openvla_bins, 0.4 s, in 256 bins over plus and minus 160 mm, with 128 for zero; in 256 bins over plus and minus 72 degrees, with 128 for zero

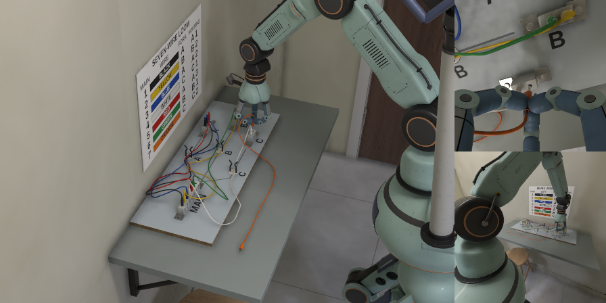R 79 -88 2063, -1 80 60, 92 -22 32, 2, tips 0 -11 132, 6 3 130, -7 6 133. Base. Camera 1254, 2 -79 -61

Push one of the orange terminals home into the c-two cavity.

129 134 134 128 128 128 0 128 128 128 128 128 128 128 128 128 128 128 128
